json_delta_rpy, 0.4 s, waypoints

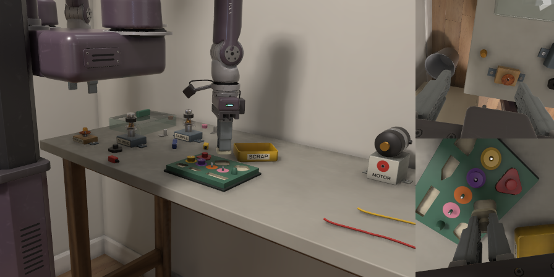R 318 -208 67, 0 0 -100, 66 75 0, 14. L 283 326 152, -1 0 -100, 0 -100 0, 94. Base. Camera -478 -793 356, 75 60 -27, 63 -78 2

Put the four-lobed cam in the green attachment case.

{"right": {"position": {"x": -1.2, "y": 2.7, "z": -25.2}, "grip": 0.00}, "left": {"position": {"x": 0.1, "y": 0.0, "z": -0.1}}, "base": {"forward": -0.2, "left": -0.1, "turn_left": 0.0}}
